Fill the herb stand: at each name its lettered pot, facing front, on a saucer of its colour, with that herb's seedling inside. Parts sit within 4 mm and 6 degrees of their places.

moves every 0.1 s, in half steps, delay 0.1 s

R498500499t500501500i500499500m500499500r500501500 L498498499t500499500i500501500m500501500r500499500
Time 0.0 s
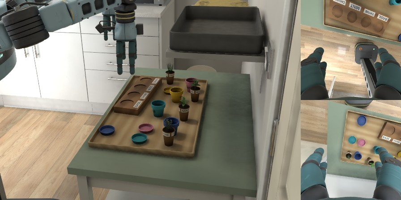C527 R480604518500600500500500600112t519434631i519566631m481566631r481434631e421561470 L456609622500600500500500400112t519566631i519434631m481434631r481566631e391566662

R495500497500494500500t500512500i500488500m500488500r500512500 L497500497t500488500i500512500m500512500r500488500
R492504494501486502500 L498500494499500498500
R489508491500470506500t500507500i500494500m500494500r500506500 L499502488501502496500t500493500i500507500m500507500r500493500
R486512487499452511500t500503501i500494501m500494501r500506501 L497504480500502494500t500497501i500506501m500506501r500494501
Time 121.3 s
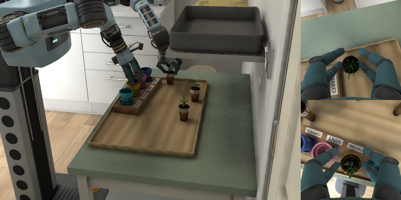C527 R481651602542591502506500400051t519466631i519533631m481534631r481466631e451566533 L519661647523585547590500456028t518524630i519479630m481473631r481527631e470578678

R562462493501494489500 L496456499
R587466491502490483500 L491436498
R605476488502488479500 L476418496
R615480488502486477500 L457408495
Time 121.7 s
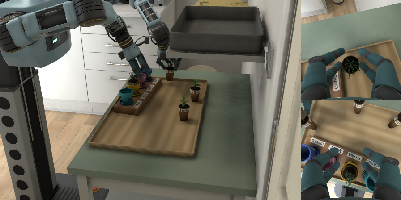C527 R491645601547588504509500400051t519466631i519534631m481534631r481466631e450564531 L519654646523585547590499456028t518524630i519480629m481473631r481527631e468576679

R619484486503486474500 L429412492
R619486486503484474500 L411422491
R618486485505484474500 L400440490
R620488484505484474500e506528507 L400456490
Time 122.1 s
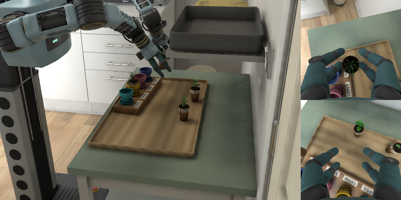C527 R512642600558581510517500402052t519466631i519534631m481534631r481466631e451567530 L509639645524585546590499456028t518524630i519480629m481473631r481527631e464570685

R618492485505486474500 L412478491
R612498486505486474500 L431496492
R594508489506488478500 L457510493
R574516490505490482500 L476518496
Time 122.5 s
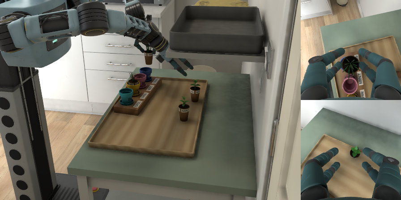C527 R534640598567572518526500404052t519466631i519534631m481534631r481466631e452573532 L494634643524585547590499456028t518524630i519480629m481473631r481527631e461568689

R544522494505492486500 L489514497
R519522495
R503516497
hold
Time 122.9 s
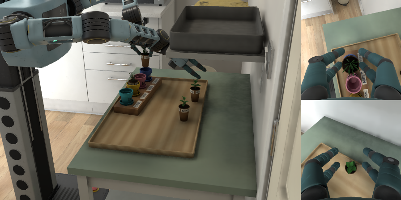C527 R545644598572565524531500405052t519466631i519534631m481534631r481466631e453580534 L491637643523585547590500456028t518524630i519480629m481473631r481527631e461569689

R498502499499500498500
hold
hold
R496498499
